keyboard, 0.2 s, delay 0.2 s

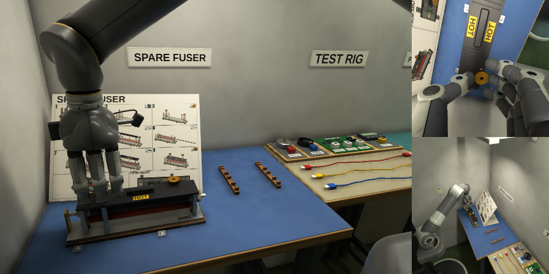R -213 306 430, 0 100 0, 45 0 -89, 23, tips 0 -22 175, 30 17 177, 0 24 179, -30 16 177. Camera 440, 1 39 92, 100 -3 0

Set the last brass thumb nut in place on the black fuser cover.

> a1 f2 w1 k1 q1 x15 index 0 -1 0 middle 0 -1 -1
